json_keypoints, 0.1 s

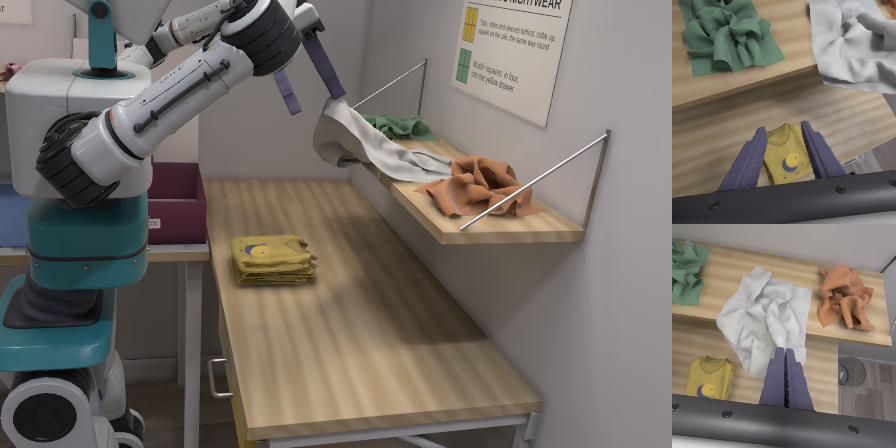R 472 -12 1298, 56 0 -83, 0 -100 0, 2. L 465 300 1196, 42 -30 -85, -26 -94 21, 50. Base. Camera 143 -1171 1504, 27 89 -36, 96 -26 9
{"right": {"points": [405.5, -11.9, 1397.7, 472.4, -0.9, 1298.1, 472.4, -22.6, 1298.1]}, "left": {"points": [414.5, 336.1, 1298.7, 456.1, 266.8, 1203.4, 474.1, 332.6, 1188.9]}, "base": [0.0, 0.0, 0.000]}

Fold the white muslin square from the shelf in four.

{"right": {"points": [382.5, -12.9, 1399.7, 449.4, -0.7, 1300.1, 449.5, -24.8, 1300.1]}, "left": {"points": [399.7, 340.1, 1283.4, 437.6, 269.0, 1187.9, 453.6, 334.8, 1170.8]}}
